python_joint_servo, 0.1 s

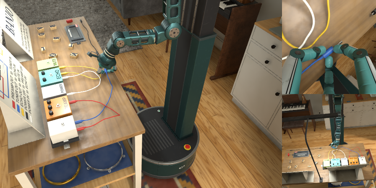R joints 13 -13 104 -2 -56 137, 334 -135 838, -5 -47 -88, -92 -32 22, 20, tips 0 -17 151, 17 10 152, -15 9 151. Torso joints 786. Base. Camera 675 926 1668, -35 -65 -68, -89 46 1
arm.servo_j([0.222, -0.232, 1.824, -0.041, -0.986, 2.391])
arm.gripper.move(0.020)
arm.move_thumb(0.000, -0.017, 0.151)
arm.move_index(0.017, 0.010, 0.152)
arm.move_middle(-0.015, 0.009, 0.151)
torso.move(0.786)
base.move(0.000, 0.000, 0.000)

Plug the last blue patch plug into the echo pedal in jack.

arm.servo_j([0.227, -0.229, 1.798, -0.038, -0.978, 2.387])
arm.move_thumb(0.000, -0.017, 0.153)
arm.move_index(0.014, 0.009, 0.152)
arm.move_middle(-0.015, 0.008, 0.153)
